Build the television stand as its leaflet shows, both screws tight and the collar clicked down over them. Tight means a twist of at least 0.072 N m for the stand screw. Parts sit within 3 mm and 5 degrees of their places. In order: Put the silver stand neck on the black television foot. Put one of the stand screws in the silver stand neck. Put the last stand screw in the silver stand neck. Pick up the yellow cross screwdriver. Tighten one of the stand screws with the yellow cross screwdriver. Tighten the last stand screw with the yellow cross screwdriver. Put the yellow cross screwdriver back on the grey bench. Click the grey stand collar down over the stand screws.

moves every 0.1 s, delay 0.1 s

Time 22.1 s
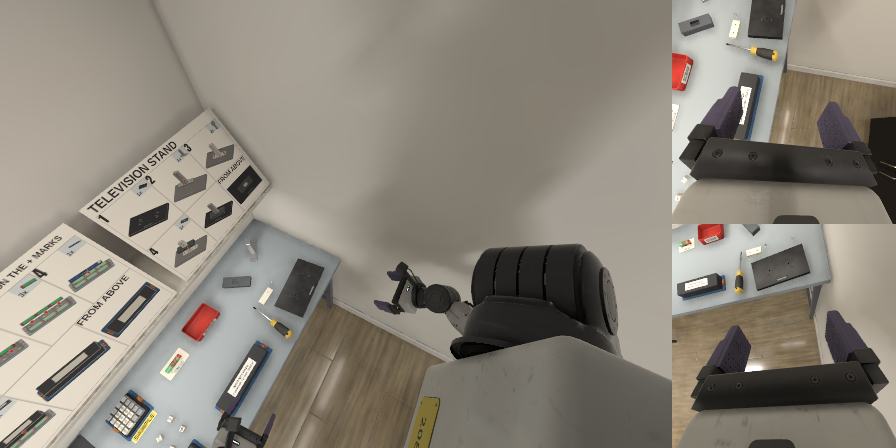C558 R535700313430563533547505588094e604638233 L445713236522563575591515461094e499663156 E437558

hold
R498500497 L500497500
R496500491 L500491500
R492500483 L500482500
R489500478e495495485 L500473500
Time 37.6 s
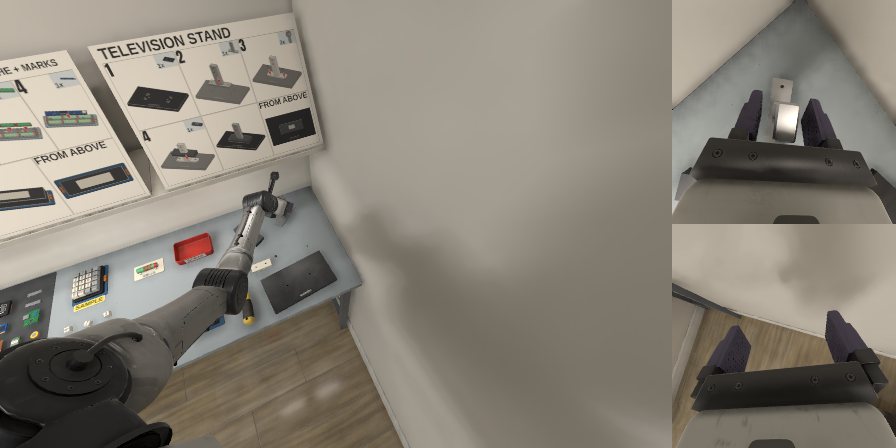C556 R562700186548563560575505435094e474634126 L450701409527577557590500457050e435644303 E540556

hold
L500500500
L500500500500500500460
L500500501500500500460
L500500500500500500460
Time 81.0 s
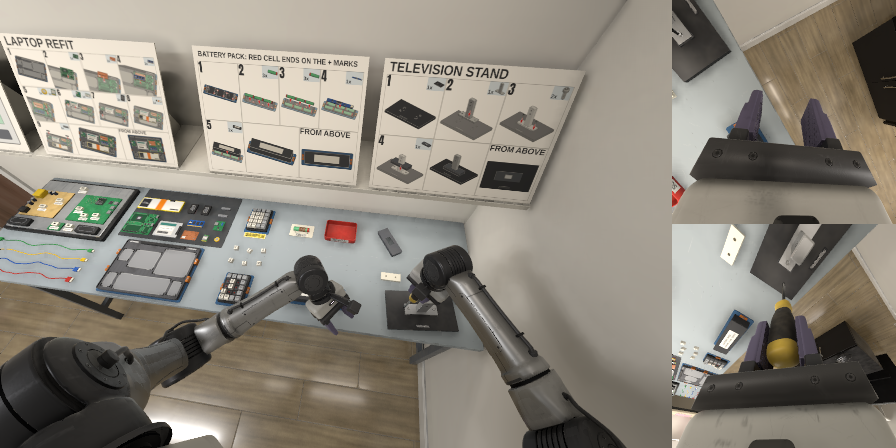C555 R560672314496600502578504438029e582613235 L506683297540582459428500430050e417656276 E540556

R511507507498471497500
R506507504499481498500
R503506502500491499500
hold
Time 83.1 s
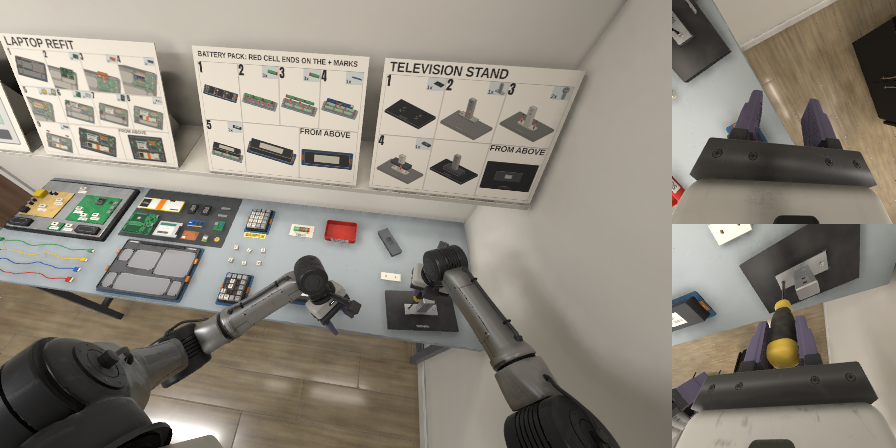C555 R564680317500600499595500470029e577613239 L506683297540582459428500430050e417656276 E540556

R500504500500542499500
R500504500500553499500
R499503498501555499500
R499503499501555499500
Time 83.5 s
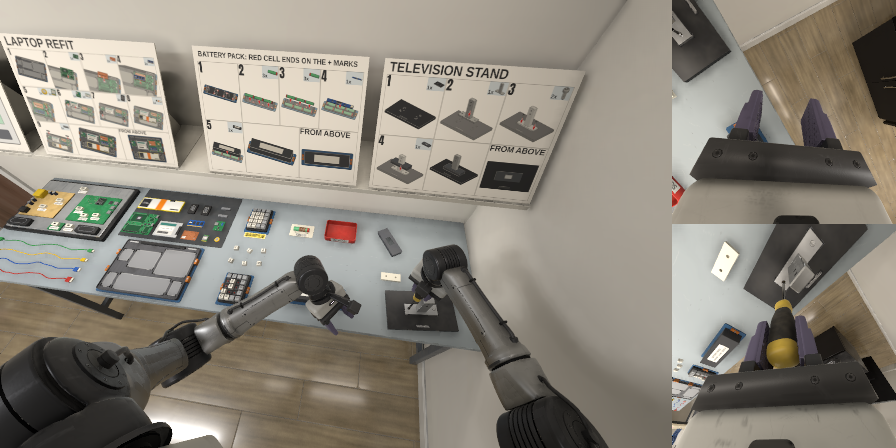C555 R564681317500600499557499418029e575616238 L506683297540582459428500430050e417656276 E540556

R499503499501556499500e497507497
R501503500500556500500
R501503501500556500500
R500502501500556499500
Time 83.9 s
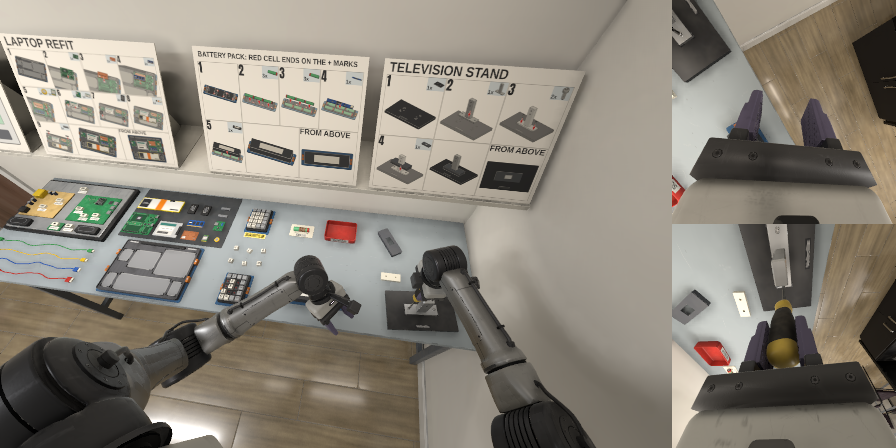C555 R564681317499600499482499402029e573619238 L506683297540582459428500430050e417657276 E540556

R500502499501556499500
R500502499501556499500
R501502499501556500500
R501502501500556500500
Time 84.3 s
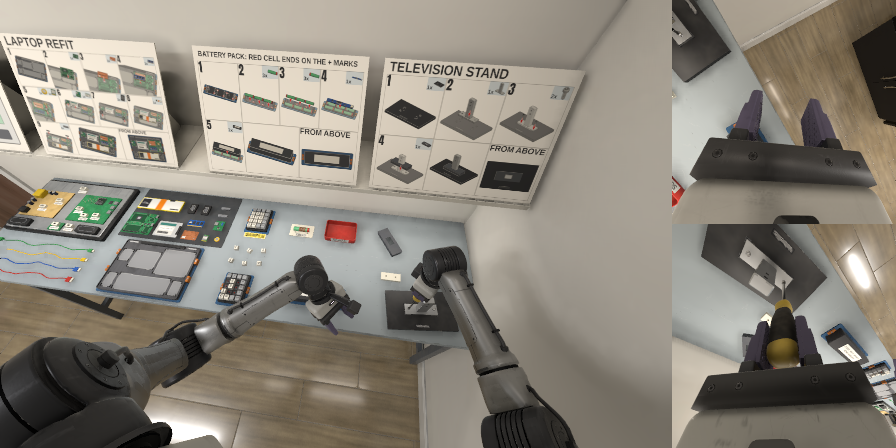C555 R563681317500600499423499436029e571622237 L506683297540582459428500430050e417656276 E540556

R500502501500556499500
R500502501500556499500e493507499
R500502499501556499500
R502502499501556500500
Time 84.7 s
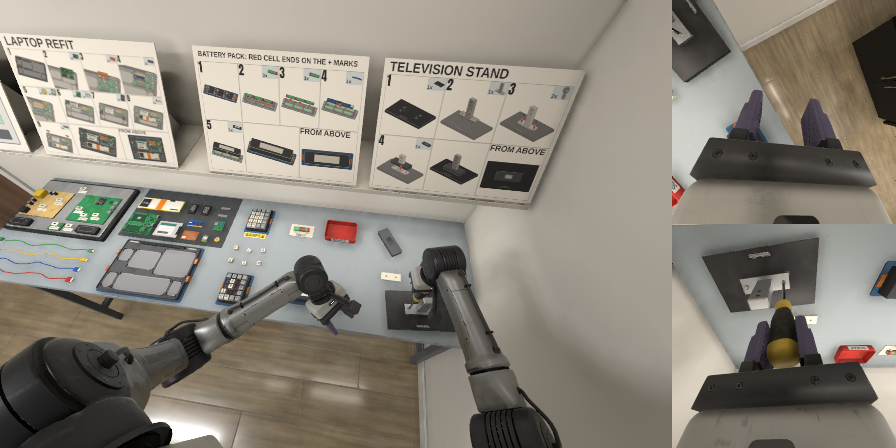C555 R563681317500600499402500518029e567626236 L506683297540582459428500430050e417657276 E540556

R500502499501556499500
R500502501500556499500
R500502501500556499500
R502502501500556500500
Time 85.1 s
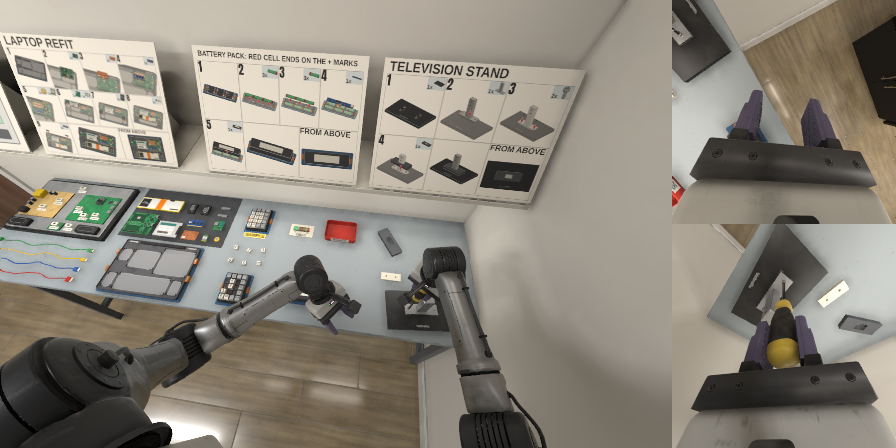C555 R563680317500600499443501582029e562629236 L505683297540582459428500430050e417656276 E540556

R502502499501556500500e490507498
R501502499501556499500
R501502500500553499500
R500502500500534499500
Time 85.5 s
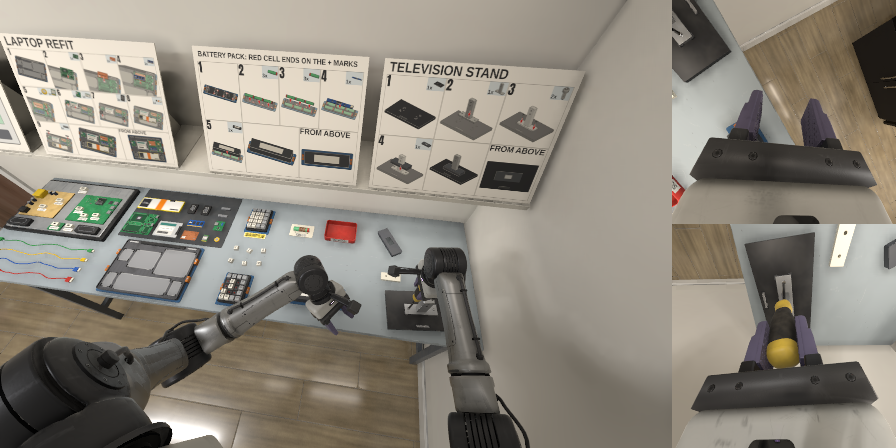C555 R564681317500600499517501599029e558631236 L505683297540582459428500430050e417657276 E540556

hold
hold
R501502500500501500500
hold
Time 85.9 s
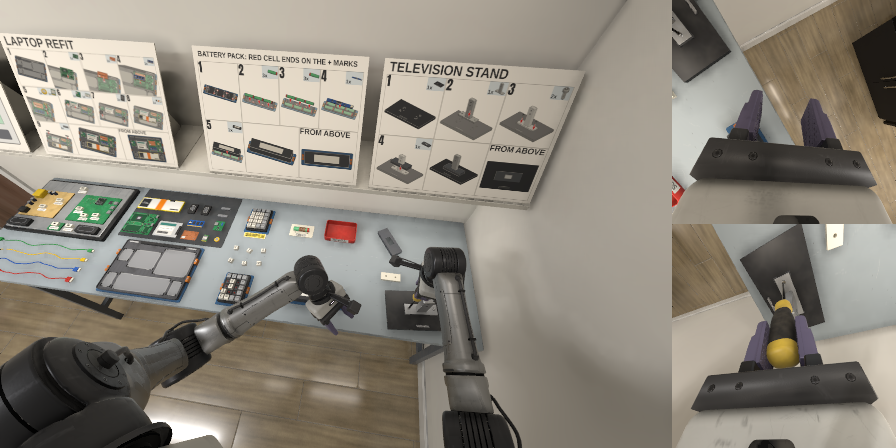C555 R564681317500600499528501596029e557632236 L506683297540582459428500430050e417656276 E540556

hold
R501499500
R501497500
R501494500
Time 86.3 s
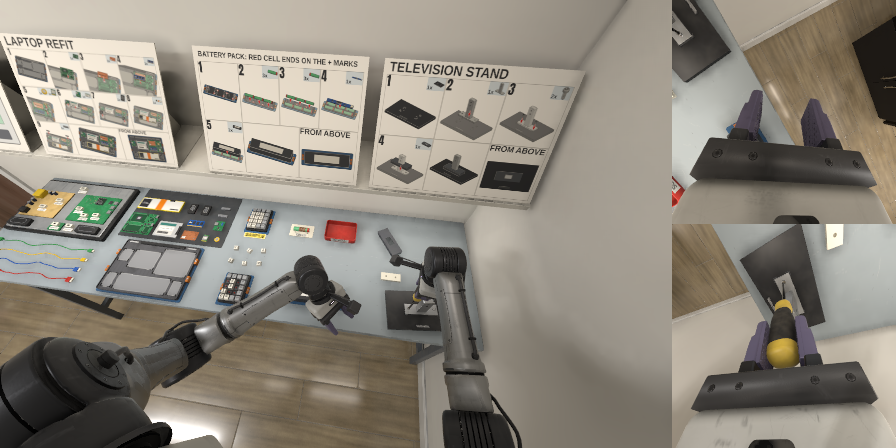C555 R564680317499600499529501596029e557632236 L505683297540582459428500430050e417657276 E540556

R500493500500496499500
R500495501500476500500
R499498500500454500500e514494499
R501499500500442501500
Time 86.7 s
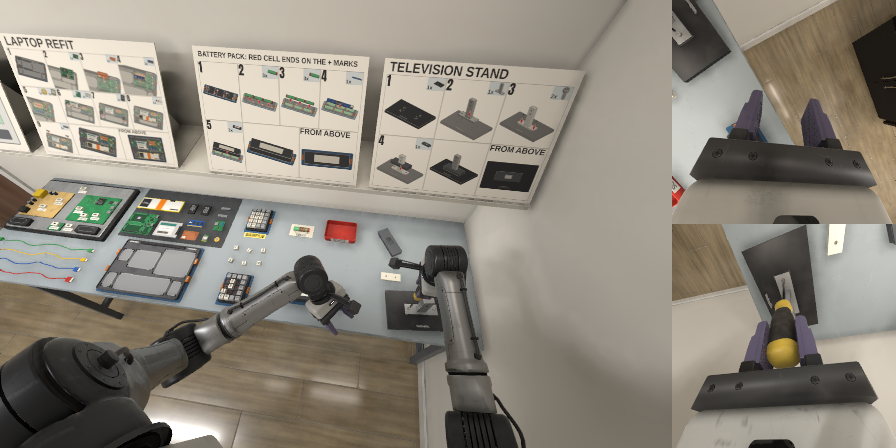C555 R564679317500600499497501600029e559631236 L505683297540582459428500430050e417656276 E540556

R501500499500440501500
R500500500500440501500
R498500500500440500500
R499499500500440500500
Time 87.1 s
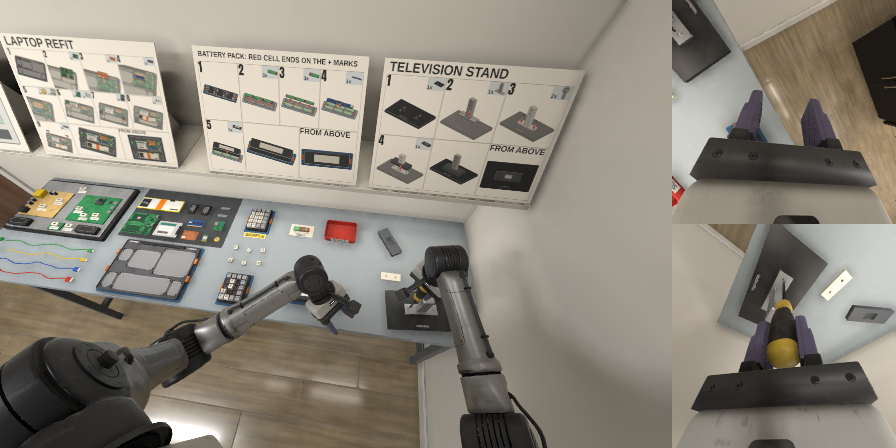C555 R563679317500600500423500564029e565628236 L505683297540582459428500430050e417656276 E540556

R500499499500440500500
R502499500500440501500e514489501
R501500500500439501500
R500500500500439500500
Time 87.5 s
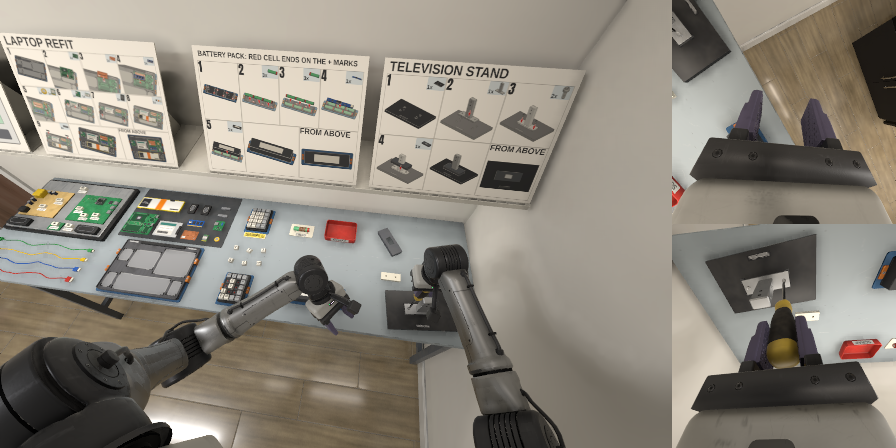C556 R564678317500600499401500483029e570624236 L506683297540582459428500430050e417657276 E540556

R499500500500440500500
R499499500500440500500
R500499500500440500500
R500499500500439500500
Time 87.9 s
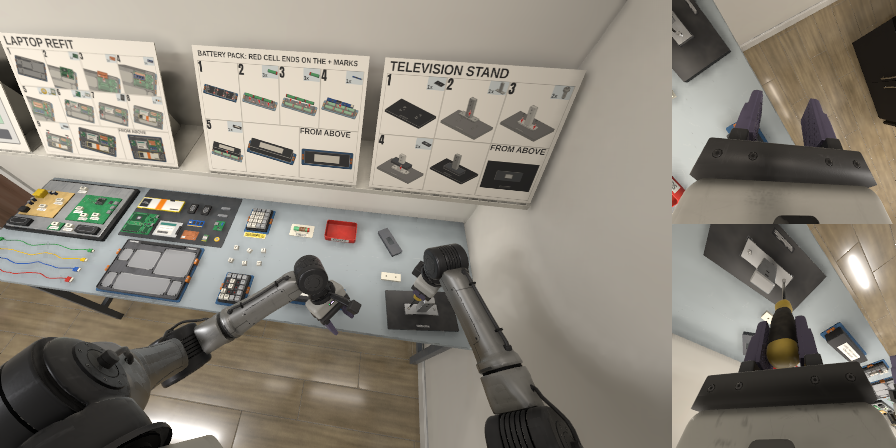C555 R564678317500600500448500415029e573620237 L506683297540582459428500430050e417656276 E540556

R501500500500439501500
R501499500500440501500e508488503
R500500500500440500500
R500499501500440500500
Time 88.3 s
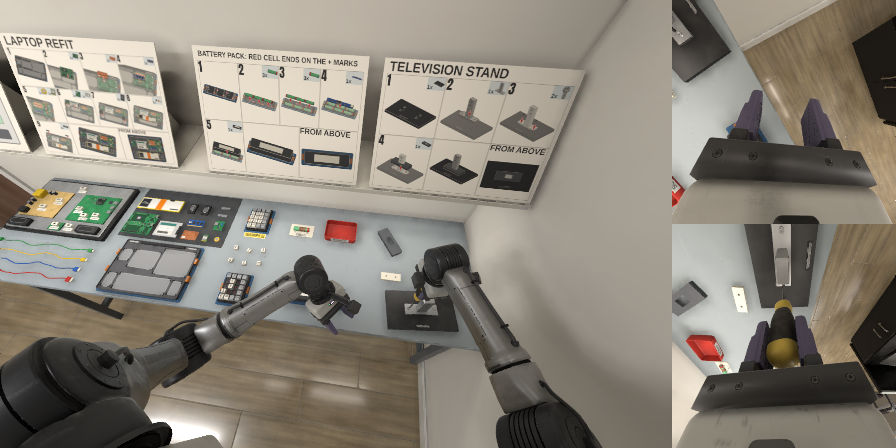C555 R564678317500600500531500405029e576616238 L506683297540582459428500430050e417656276 E540556

R500500500500440500500
R502499501500440501500
R502500500500444501500
R499500500500463500500
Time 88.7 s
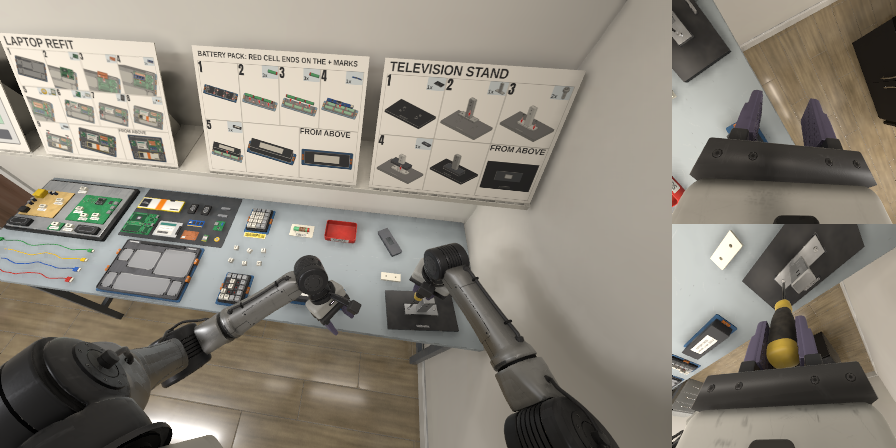C555 R564678317500600499591500459029e577613239 L506683297540582459428500430050e417656276 E540556

hold
hold
hold
R501502500500500500500
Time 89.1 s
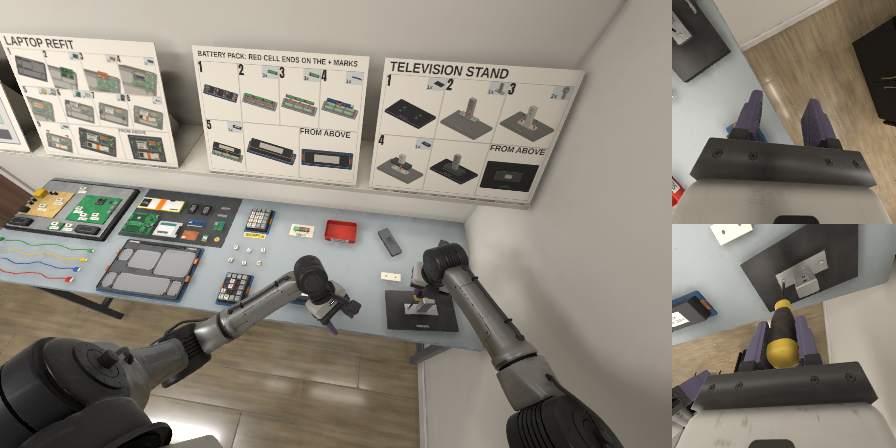C555 R564678317500600499596500471029e577613239 L506683297540582459428500430050e417656276 E540556

R500506500
R500507500
R500506500500504500500
R501503500500523500500
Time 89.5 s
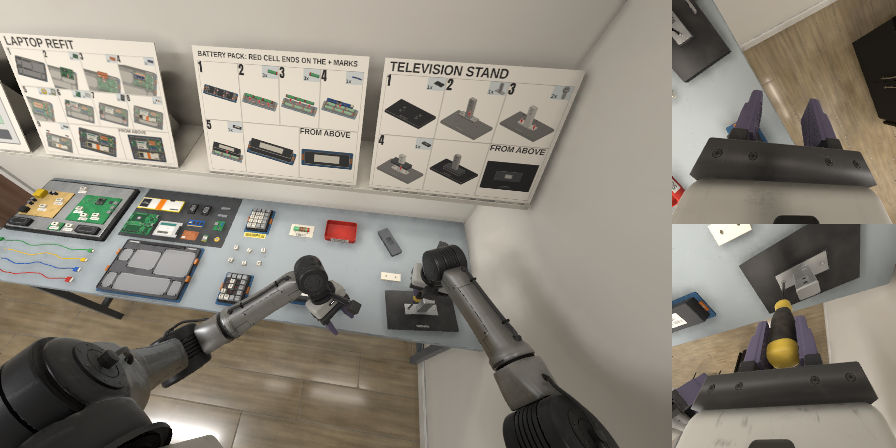C555 R564681317500600499595500469029e576614239 L505683297540582459428500430050e417656276 E540556

R501503500500545500500
R499503499501558499500e498506497
R500503498501561499500
R499503499501561499500
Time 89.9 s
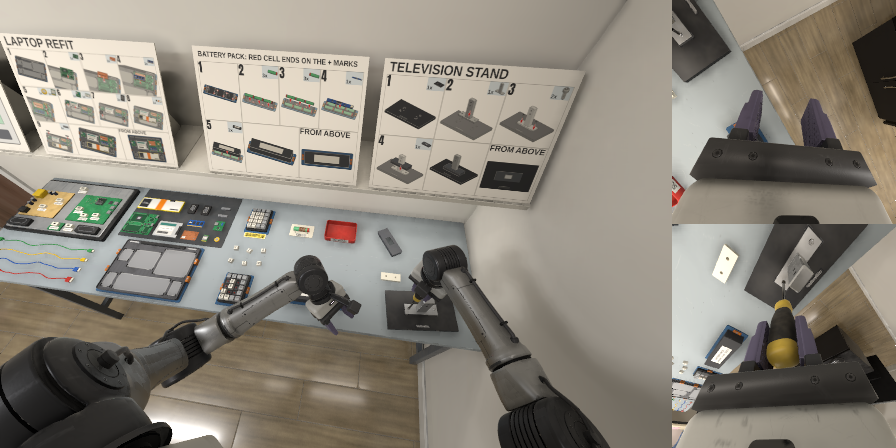C555 R564681317500600499552500415029e575616238 L506683297540582459428500430050e417656276 E540556

R501503500500561500500
R501503500500562500500
R501502500500561500500
R500502500500561499500
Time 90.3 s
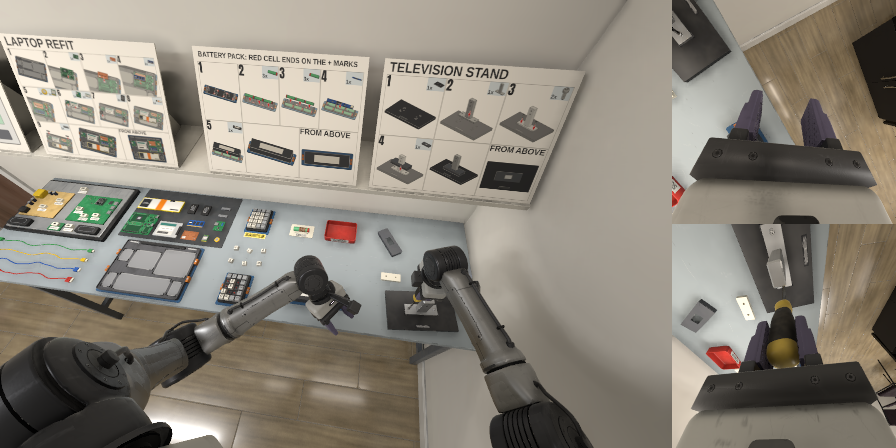C555 R564681317499600499469499405029e573620237 L506683297540582459428500430050e417657276 E540556

R500502500500561499500
R500502501500561499500e493508498
R500502499501561499500
R500502499501561499500
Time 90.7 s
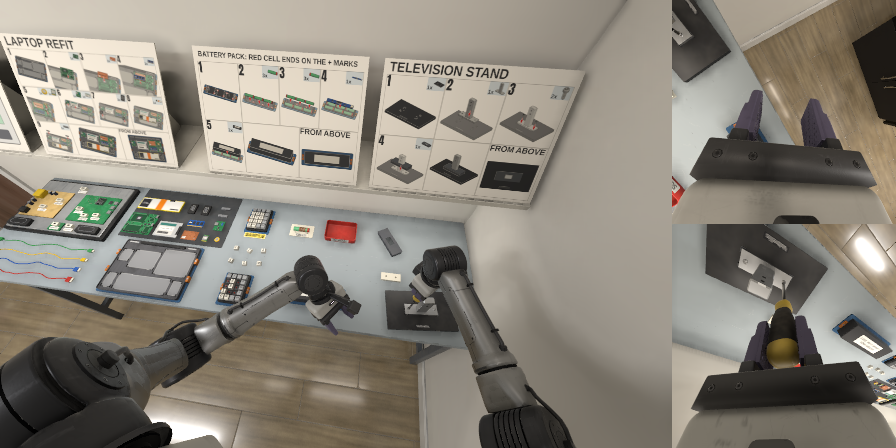C555 R563681317500600499408499460029e570623237 L506683297540582459428500430050e417657276 E540556

R500502499501562499500
R501502501500562500500
R502502501500561500500e490507500
R502502501500561500500
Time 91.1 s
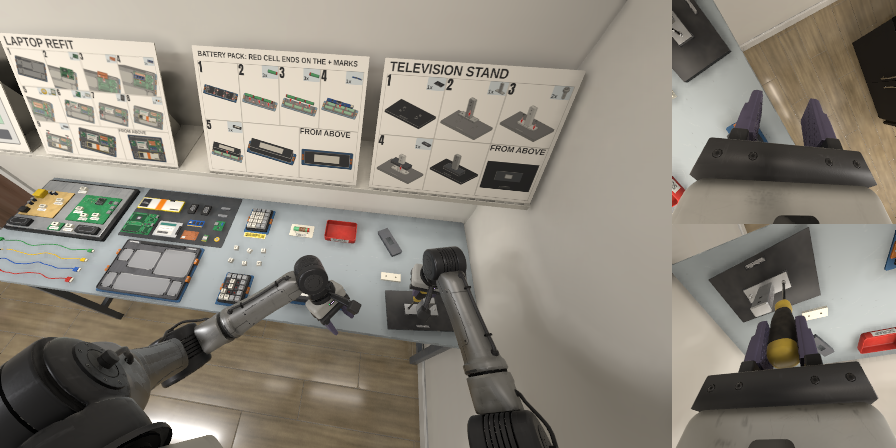C555 R563681317499600499406500534029e567626236 L505683297540582459428500430050e417656276 E540556

R501502500500561499500
R501502500500561499500
R501502500500561499500
R501502500500562499500e488507498
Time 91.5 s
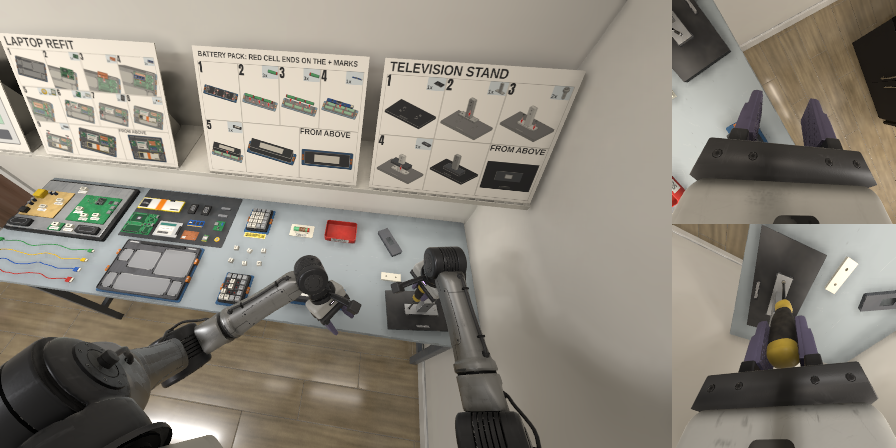C555 R564681317499600499474501597029e561630236 L506683297540582459428500430050e417656276 E540556

R501502498501558499500
R500499498501537499500
R500497500500515499500
R500494501
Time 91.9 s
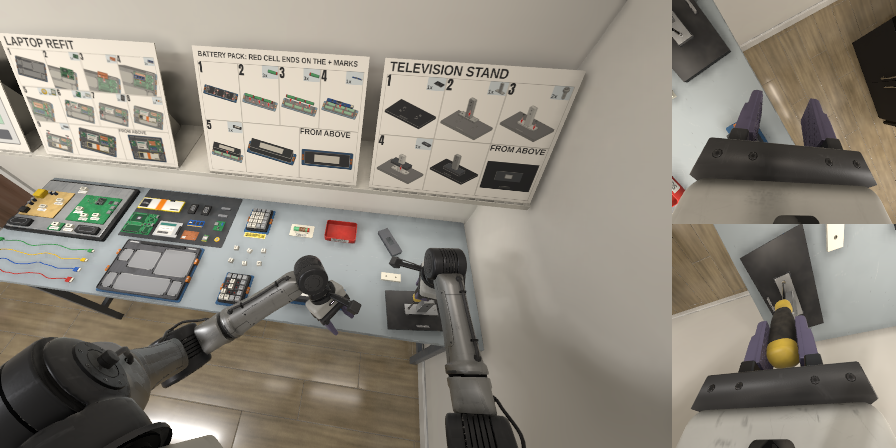C555 R563681317500600500528500596029e558632236 L505683297540582459428500430050e417656276 E540556

R501493501499497500500
R500495500500477500500
R499498500500455500500
R501499500500442501500
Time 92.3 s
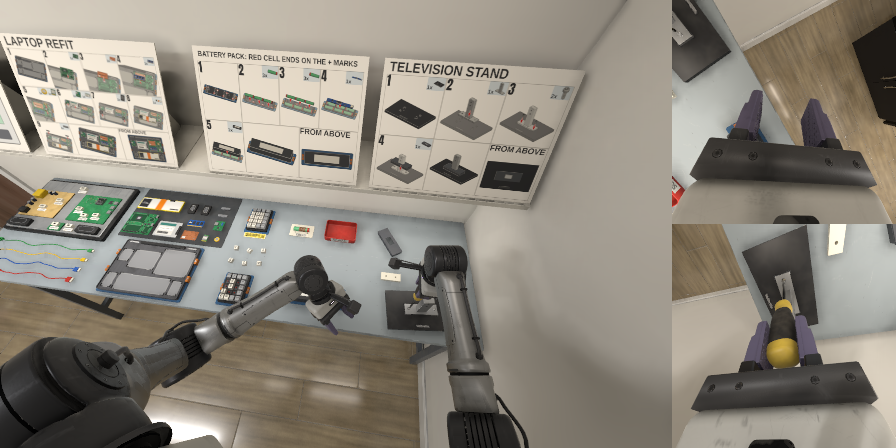C555 R563679317501600499497501600029e560631236 L505683297540582459428500430050e417656276 E540556

R501499500500440501500e516491500
R501500500500440501500
R499500500500440500500
R499500499500439500500
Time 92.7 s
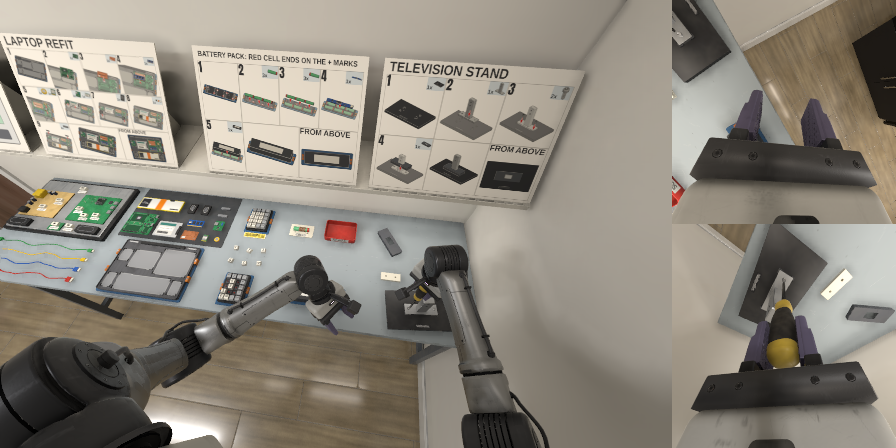C555 R564679317500600500430500572029e564628236 L506683297540582459428500430050e417656276 E540556

R499499499500440500500
R501500500500440501500
R501500500500440501500
R500500500500440500500e512488502
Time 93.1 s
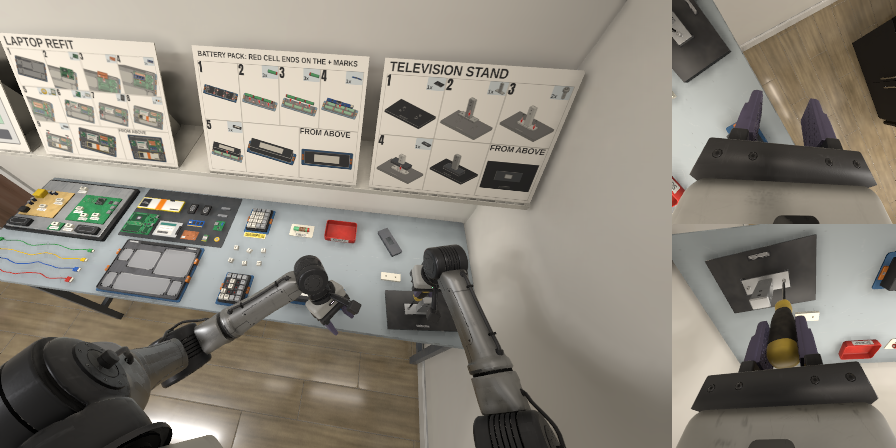C556 R564679317500600500401500483029e570624236 L505683297540582459428500430050e417656276 E540556

R500499500500440500500
R500499500500439500500
R500499499500440500500
R499500499500440500500
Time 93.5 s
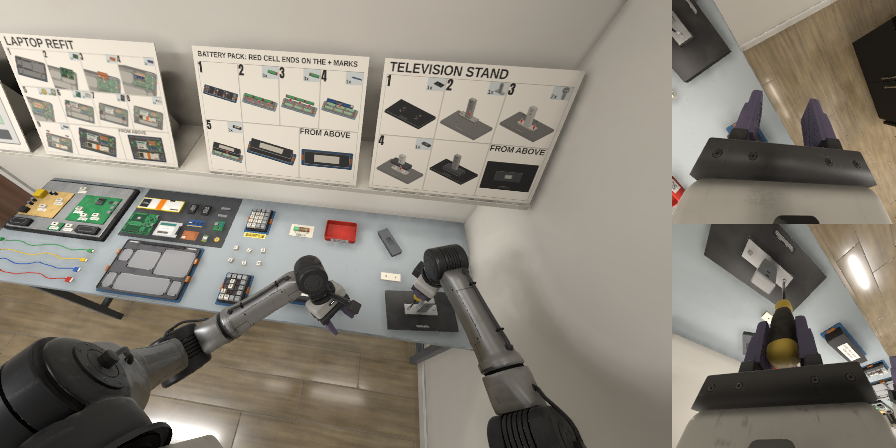C555 R563679317500600500448500415029e574620237 L506683297540582459428500430050e417656276 E540556

R502499501500440501500
R502500501500440501500
R500500501500439500500
R500500500500440500500
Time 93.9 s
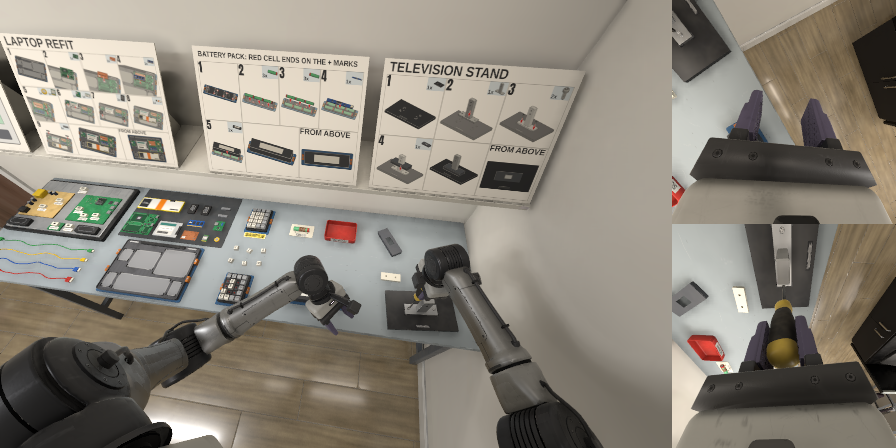C555 R564679317500600500520500402029e575617238 L506683297540582459428500430050e417656276 E540556

R500499500500440500500
R501499501500439500500
R500500500500443500500e505490503
R501500500500464501500
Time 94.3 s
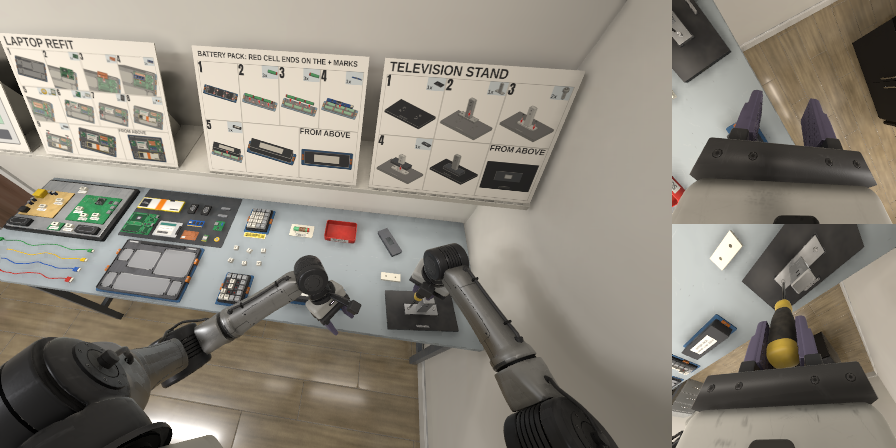C555 R564679317500600499591500459029e577613239 L505683297540582459428500430050e417657276 E540556

R500499500500486500500
R500500500500497500500
hold
hold
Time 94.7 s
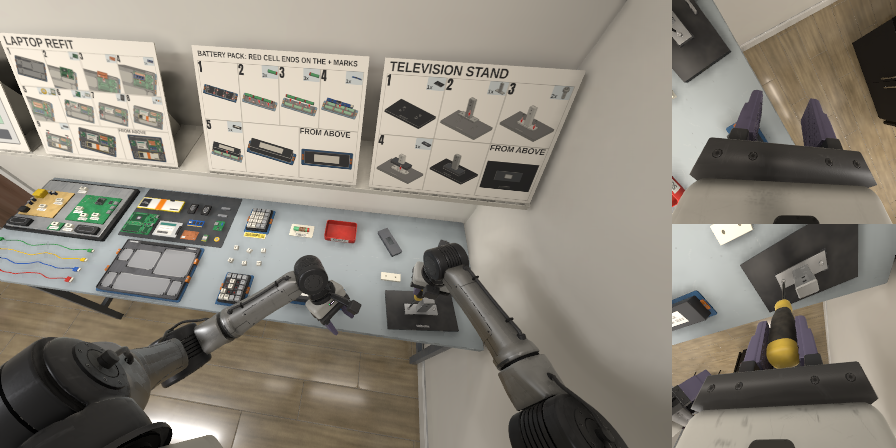C555 R564679317500600500596500472029e578612239 L505683297540582459428500430050e417656276 E540556

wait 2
R500502500
R500505500
R500507500
R500507500500504500500
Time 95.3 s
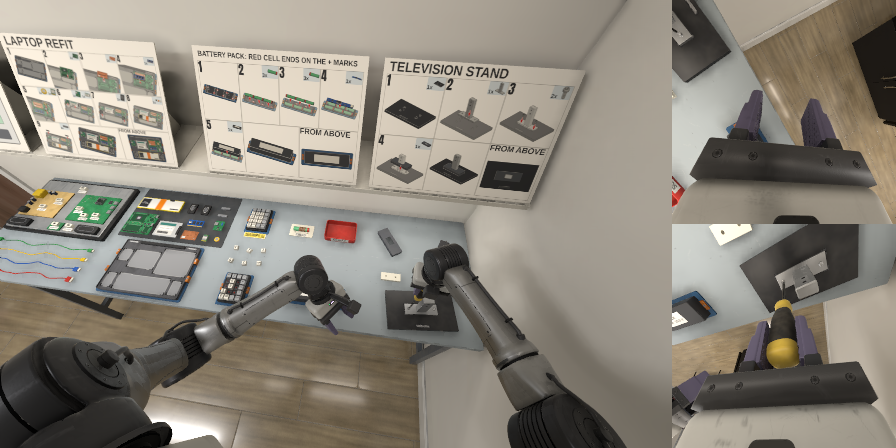C555 R564680317500600499596500471029e577613239 L506683297540582459428500430050e417656276 E540556

R500504500500524500500
R500503500500545499500
R500503500500558499500
R500503498501561499500
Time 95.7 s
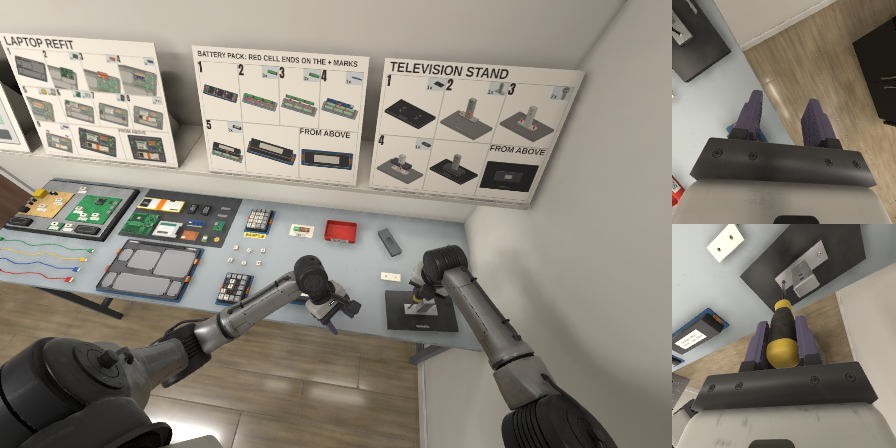C555 R564681317500600499576500435029e575615239 L506683297540582459428500430050e417657276 E540556

R500503499501561499500
R499503499501561499500
R499502500500561499500e495507499
R501502500500561500500
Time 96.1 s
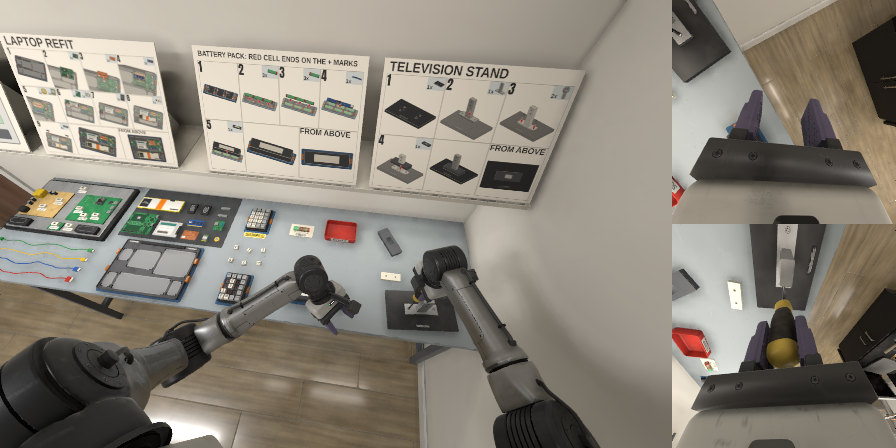C556 R563681317500600499501499400029e574618238 L506683297540582459428500430050e417656276 E540556

R501502501500561500500
R500502501500561499500
R500502500500562499500
R500502499501562499500
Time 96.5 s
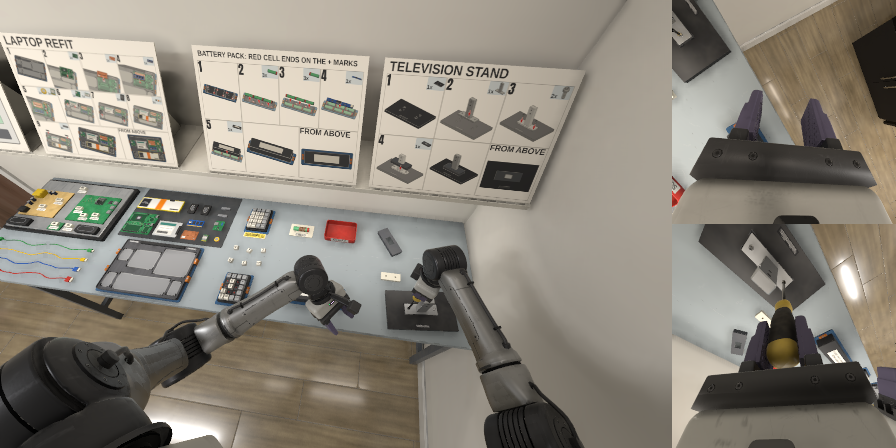C555 R563681317500600499425499434029e571622237 L505683297540582459428500430050e417656276 E540556

R500502500501561499500
R500502501500561499500e492507498
R502502501500561500500
R502502499501561500500
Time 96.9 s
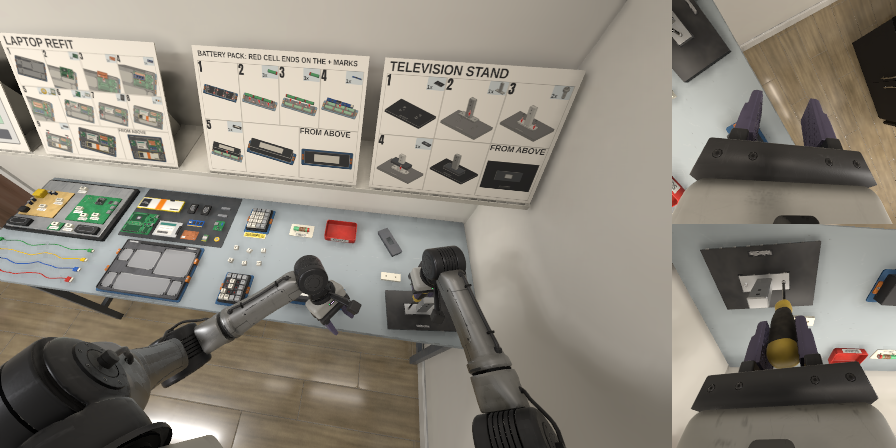C555 R563681317500600499401500513029e567625237 L505683297540582459428500430050e417657276 E540556

R501502499501561499500
R501502500500561499500
R501502500500561499500
R501502500500562499500
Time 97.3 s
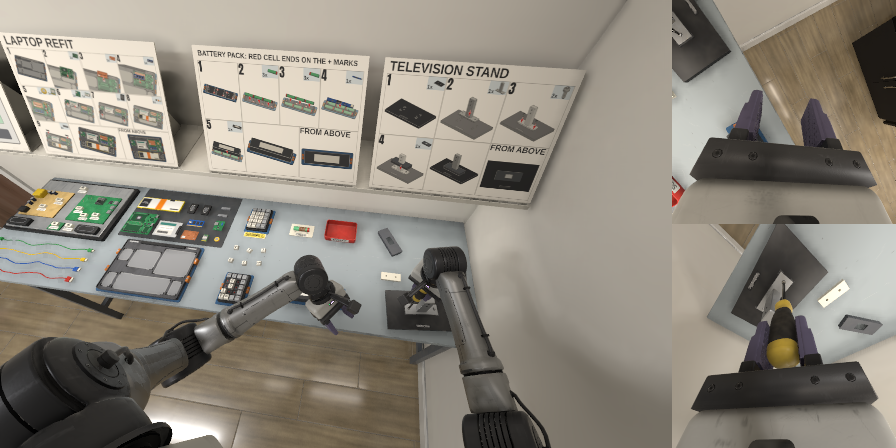C556 R564681317499600499445500583029e563629236 L505683297540582459428500430050e417656276 E540556

R501502500500562499500e488507499
R501502500500557499500
R500499499501537499500
R500497499501516499500
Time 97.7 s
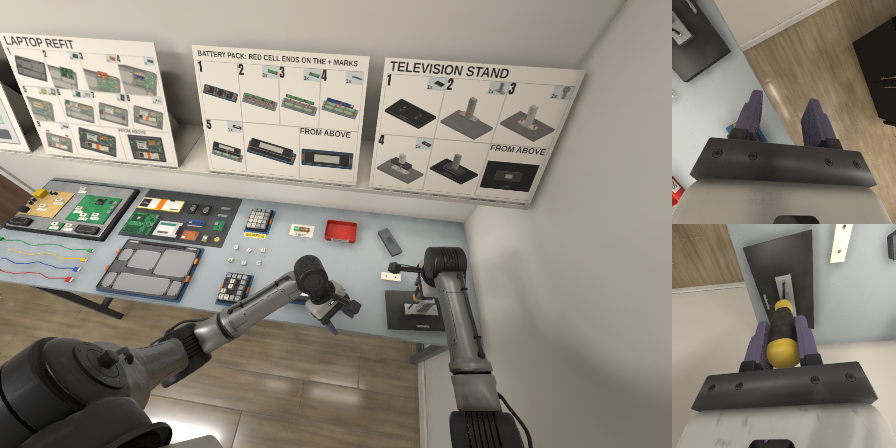C555 R564681317499600499515501599029e559630236 L506683297540582459428500430050e417656276 E540556

R501494499
R501493500500496500500
R500495500500476500500
R499498501499455500500
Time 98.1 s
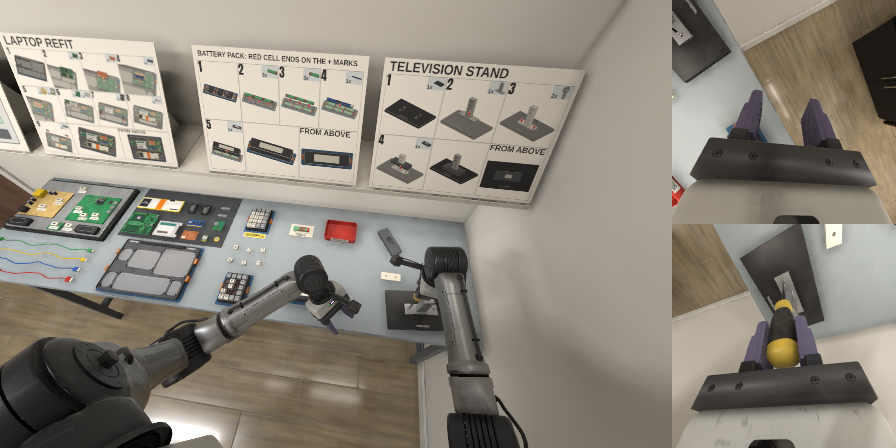C555 R564679317500600500524500597029e560631235 L506683297540582459428500430050e417656276 E540556

R500499500500443500500
R501499501500440501500e515489501
R501500499500439501500
R499499500500440500500
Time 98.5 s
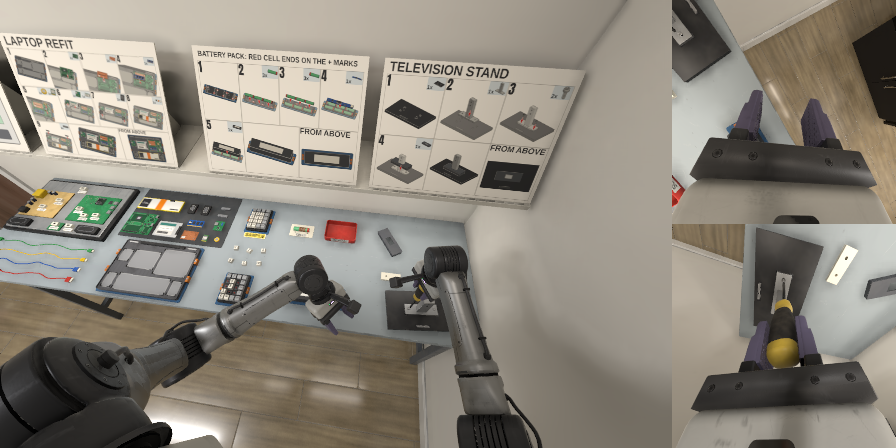C555 R564679317500600500447500585029e565627236 L505683297540582459428500430050e417656276 E540556

R499500500500440500500
R499500500500440500500
R501500500500440500500
R501499499500440500500
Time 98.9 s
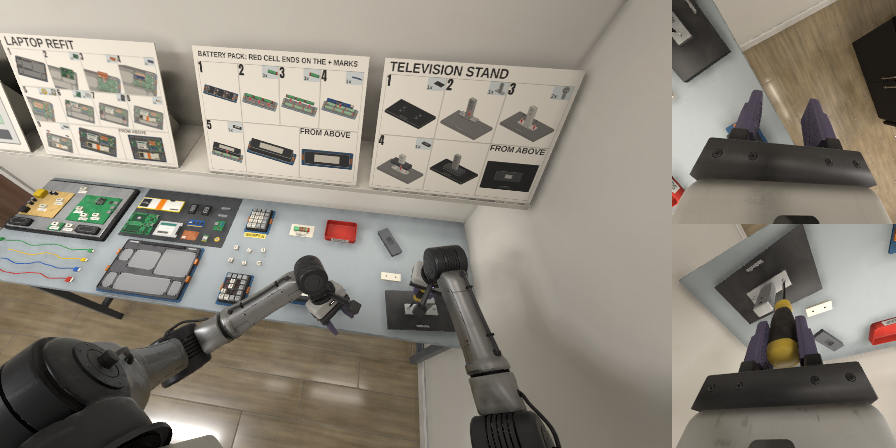C556 R563679317500600500401500515029e569625236 L506683297540582459428500430050e417656276 E540556

R500499499500439500500e512489503
R499500501499440500500
R500500502499440500500
R501499500500440501500
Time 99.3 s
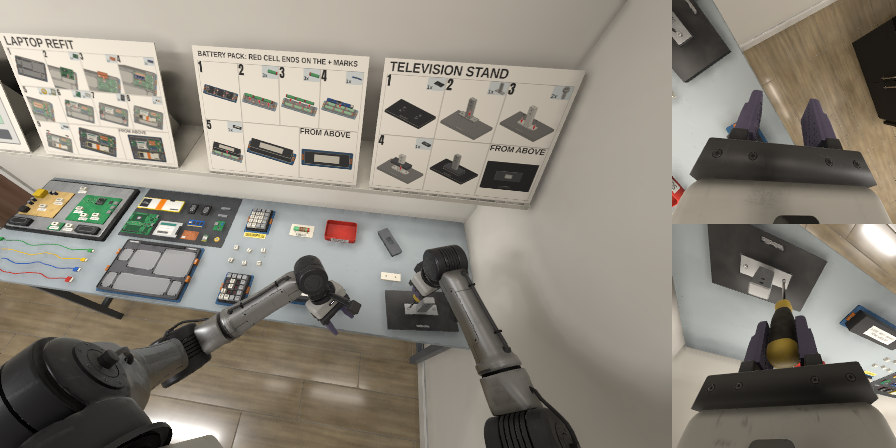C556 R563679317500600499424500435029e573620237 L506683297540582459428500430050e417656276 E540556

R502499500500440501500
R501500499500439500500
R499500501500439500500
R499500500500440500500
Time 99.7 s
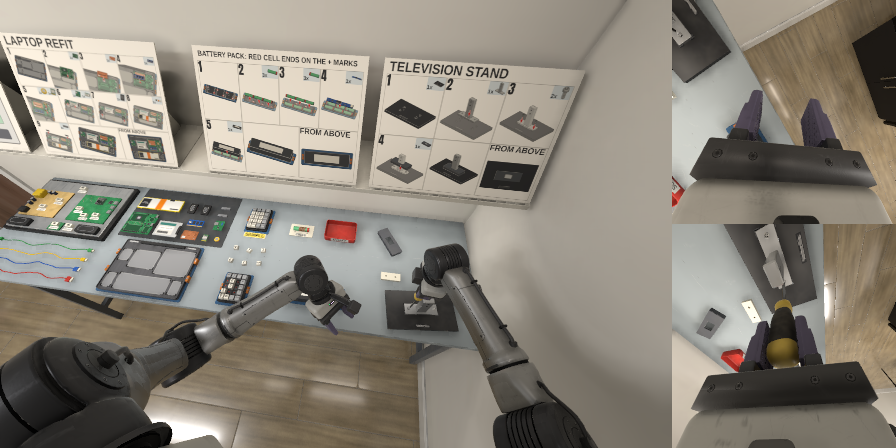C556 R564679317500600499499499400029e575617238 L506683297540582459428500430050e417656276 E540556

R502499500500440501500
R502499500500440501500e507489503
R500499501500440500500
R500500501500444500500
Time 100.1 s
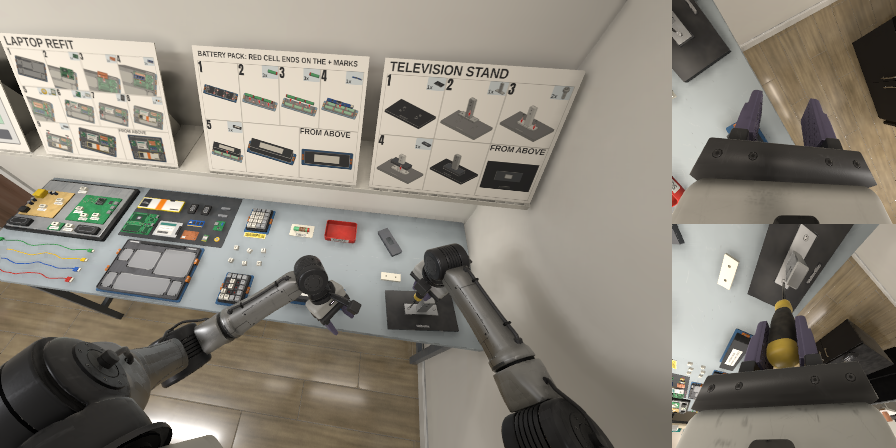C555 R564679317500600499575500433029e577613239 L506683297540582459428500430050e417657276 E540556

R499500500500463500500
R500500499500485500500
hold
hold
